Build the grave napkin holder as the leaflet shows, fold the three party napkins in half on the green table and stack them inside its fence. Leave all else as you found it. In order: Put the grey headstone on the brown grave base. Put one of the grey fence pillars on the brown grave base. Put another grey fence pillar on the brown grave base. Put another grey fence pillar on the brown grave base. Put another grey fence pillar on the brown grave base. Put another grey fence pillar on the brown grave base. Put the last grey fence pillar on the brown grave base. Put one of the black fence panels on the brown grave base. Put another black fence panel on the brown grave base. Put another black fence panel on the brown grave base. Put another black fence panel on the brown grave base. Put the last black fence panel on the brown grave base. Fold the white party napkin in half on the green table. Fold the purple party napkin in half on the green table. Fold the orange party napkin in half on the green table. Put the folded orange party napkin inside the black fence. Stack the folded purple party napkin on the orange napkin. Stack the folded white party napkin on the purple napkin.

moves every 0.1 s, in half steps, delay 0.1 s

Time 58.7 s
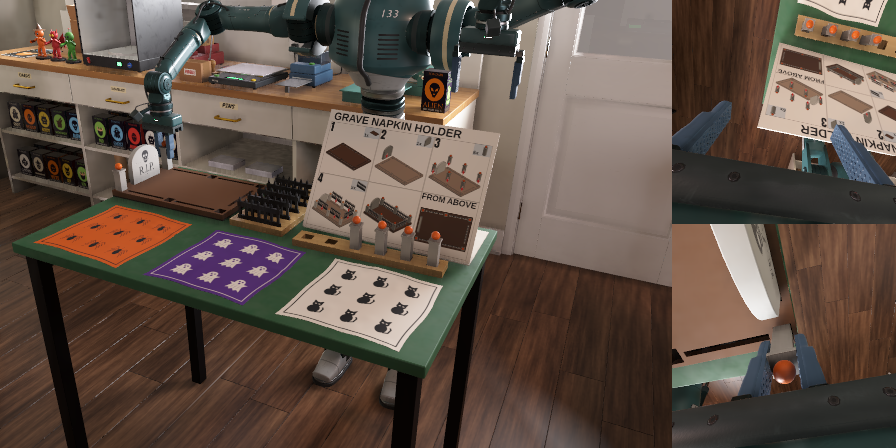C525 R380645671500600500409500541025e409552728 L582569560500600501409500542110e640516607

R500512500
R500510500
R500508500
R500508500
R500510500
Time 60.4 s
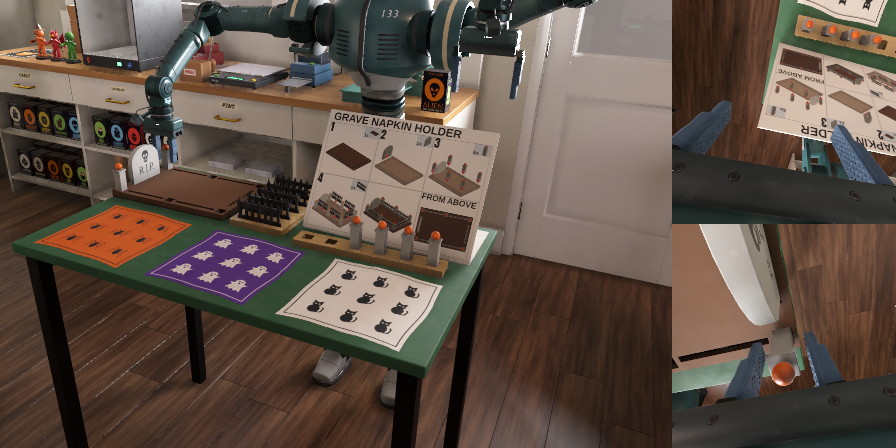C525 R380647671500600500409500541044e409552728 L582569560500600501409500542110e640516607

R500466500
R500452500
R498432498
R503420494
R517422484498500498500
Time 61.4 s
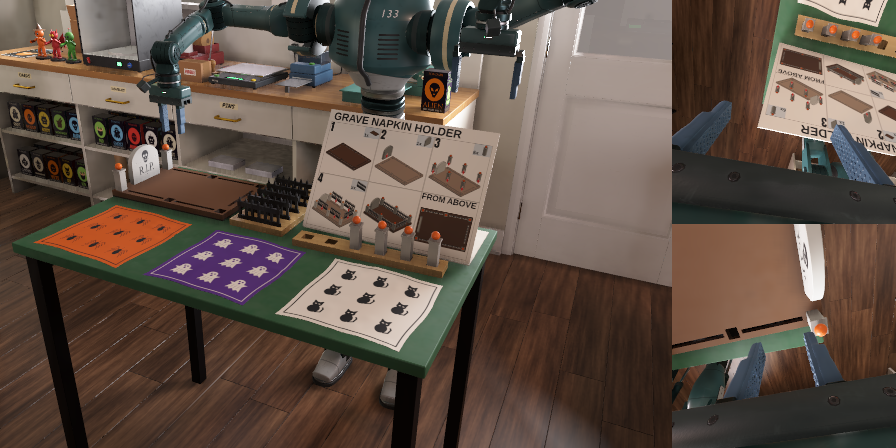C525 R394622659500600500409500541044e410550730 L582570560500600501409500542110e640516607

R568500442
R566502442
R566502440500498500500
R565502437
R565504437e482514432
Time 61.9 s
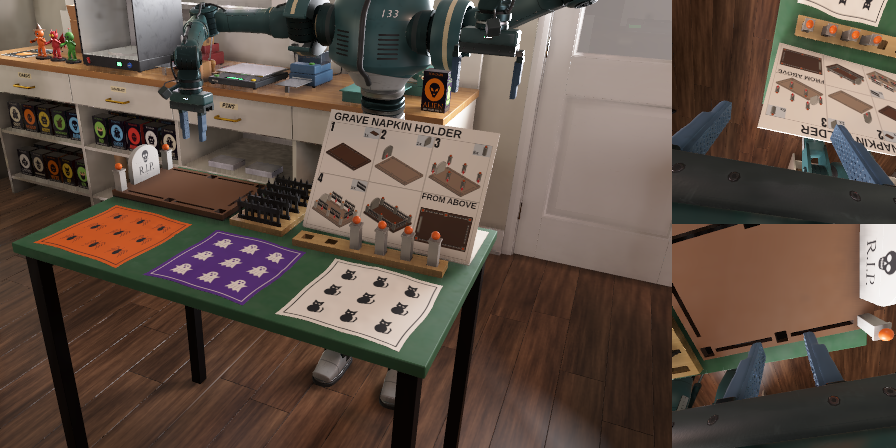C525 R412623643500600500408500540044e405554717 L582569560500600501409500542110e640516607

R565506437e485508431
R565504437
R565504437
R563504437
R565506437
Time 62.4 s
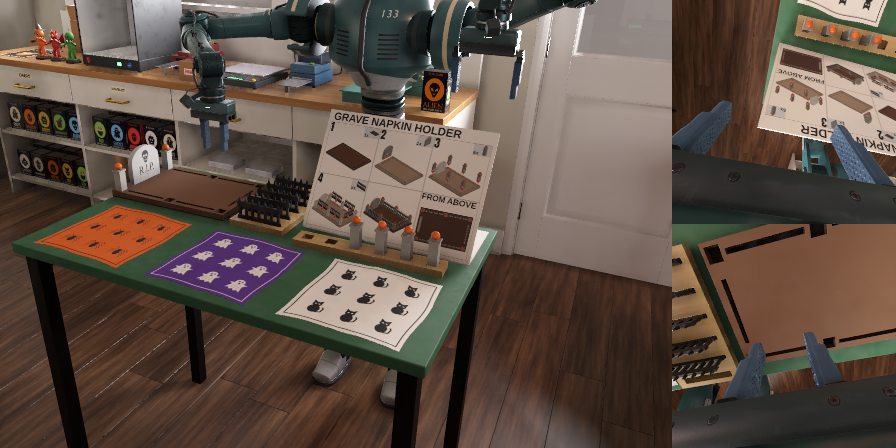C525 R430624626500600500408500540044e403558695 L582569560500600501409500542110e640516607

R563506437
R565506437
R565504437
R563504437e523506417
R563504437
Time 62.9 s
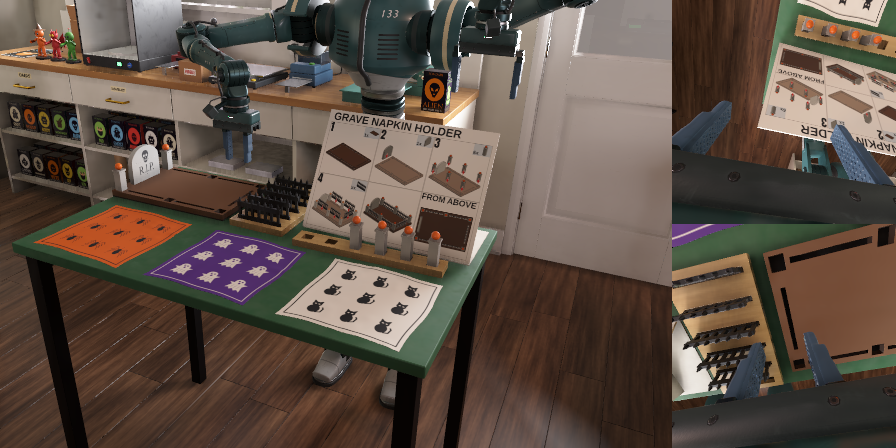C525 R448625609500600500408500540044e408562672 L582569560500600501409500542110e640516607

R563504437
R565504437498498500500
R565504437
R565506437
R560506441
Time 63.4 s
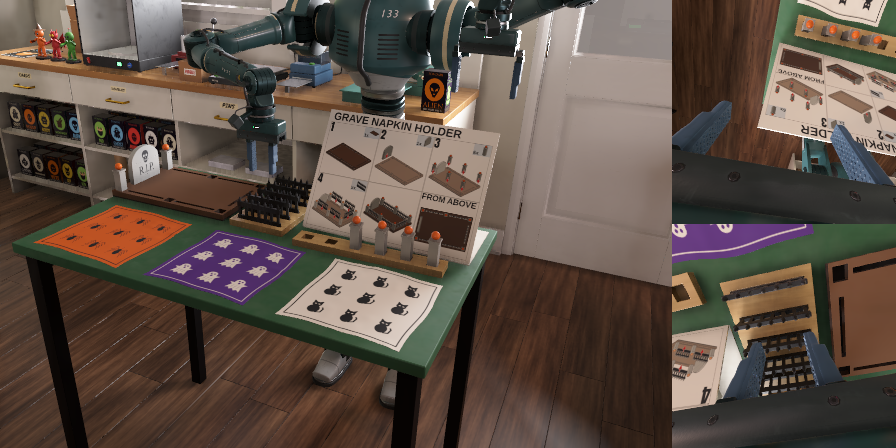C525 R465626592500600500408500539044e419565652 L582569560500600501409500542110e640516607

R553504448
R541502460e539500456
R529502472e527496470
R517500484
R507500493
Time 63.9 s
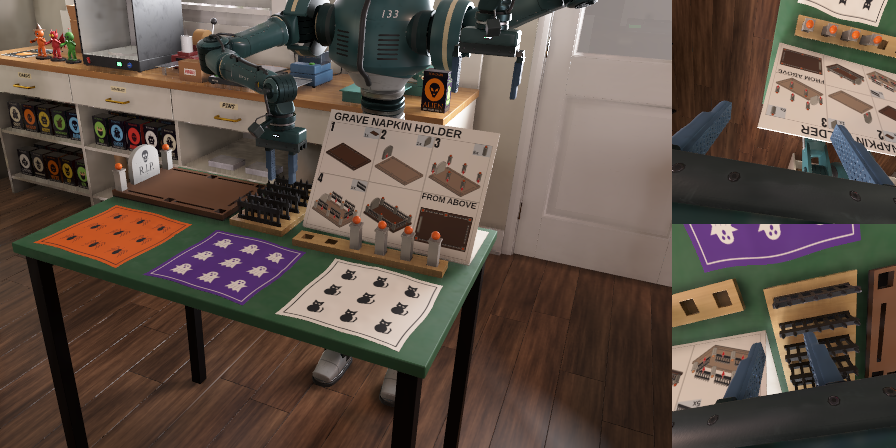C525 R475627583500600500408500539044e428565641 L582570560500600501409500542110e640516607

hold
hold
hold
B500502500
B501509500
B503517500
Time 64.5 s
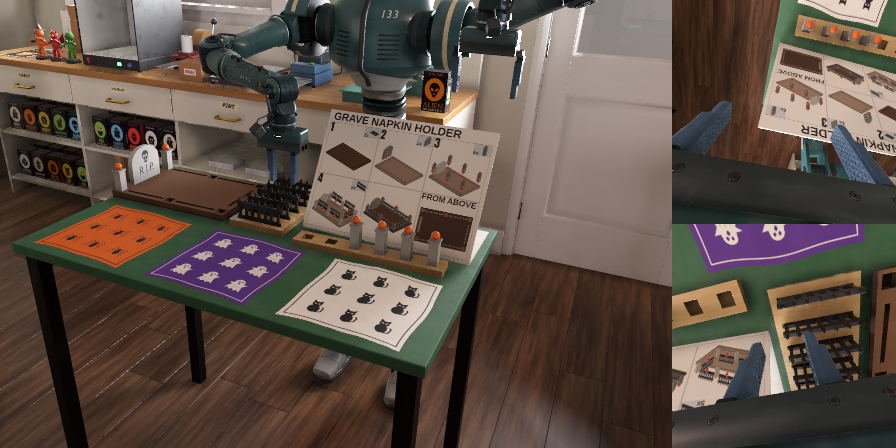C525 R476627582501600499408501539044e429565641 L582569560500600501409500542110e641516606

B505524500
B505526500
B504524500
B503518500
B502509500
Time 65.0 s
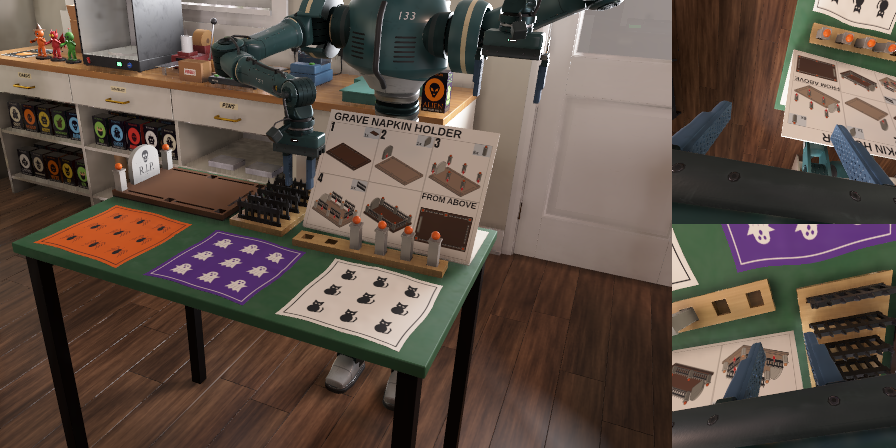C525 R487627574500600500408501539044e440565633 L593570552500600501409500542110e651516599

R498500500
R498500500500500500500
B500501500
B500503500
B501504500
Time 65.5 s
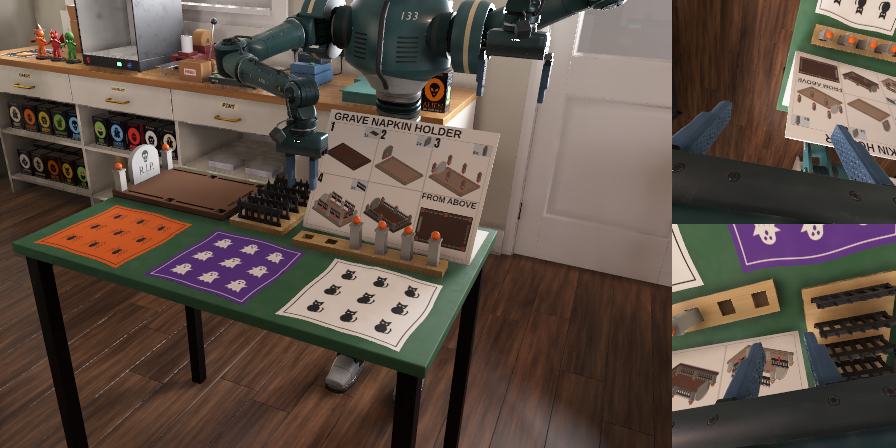C525 R488627574500600500408500539044e441565633 L594569551500600501409500542110e652516598

B501505500
B501506500
B501507500
R500500500 B501507500
B501508500
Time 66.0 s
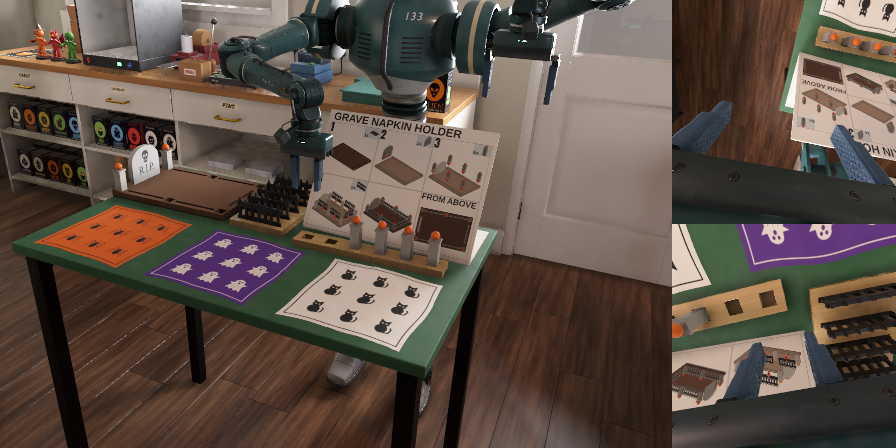C525 R490627572500600500408500539044e443565631 L596570550500600501409500542110e655516596

B502508500
B502509500
B502509501
B502510501
B502510500
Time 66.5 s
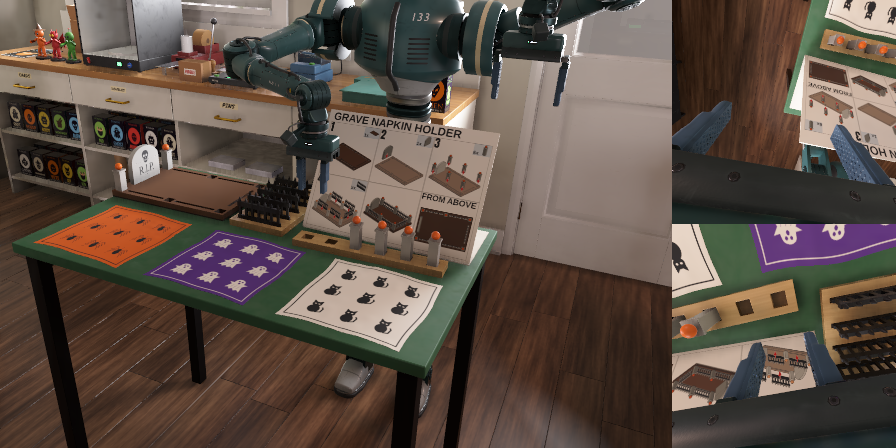C525 R494627569500600500408500539044e447565627 L601569547500600501409500542110e659516593

B502511499
B502511500
B502511500
B502510500
B502510500
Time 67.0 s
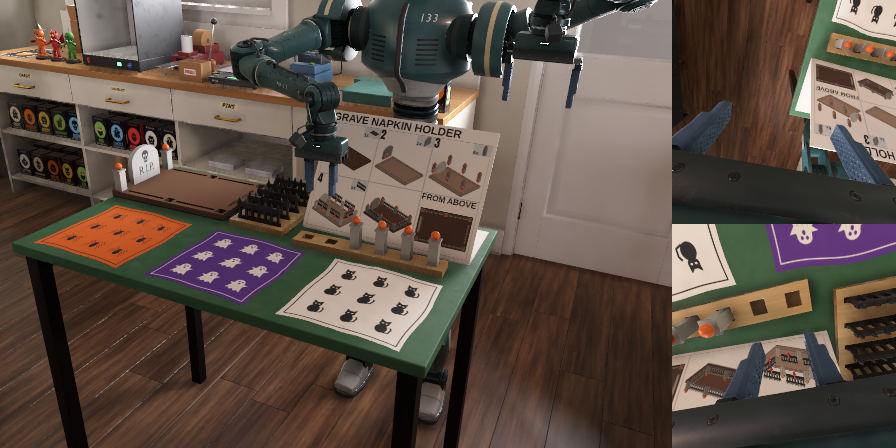C525 R499627565500600500408500539044e452565624 L605570543500600501409500542110e664516590

B502510500
B502510500
B501510500
B501510500
B502509500
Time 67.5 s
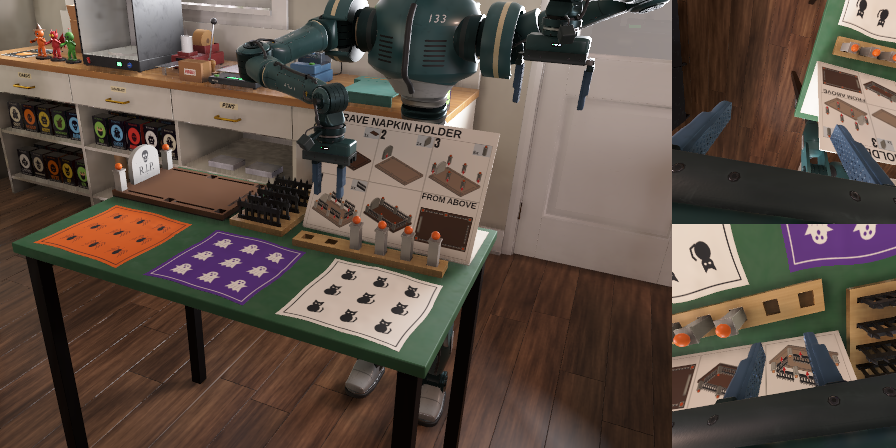C525 R504627562500600500408500539044e457565621 L610569540500600501409500542110e668516587

B502508500
B501508500
B501507500
B501507501
B501506501
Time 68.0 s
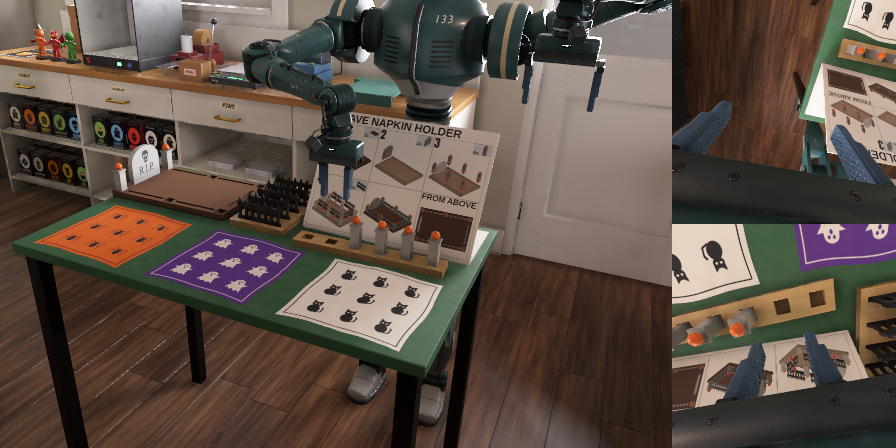C525 R507627560500600500408500539044e460565618 L613569538500600501409500542110e672516584

B501505500
B501504499
B501503500
hold
B500501500
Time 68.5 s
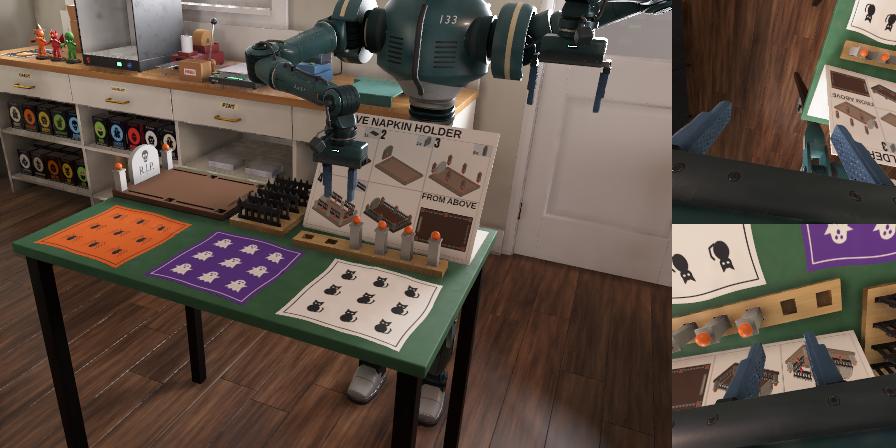C525 R509627558500600500408500539044e462565617 L615570536500600501409500542110e673516583

hold
hold
hold
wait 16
R505502497
R509504491
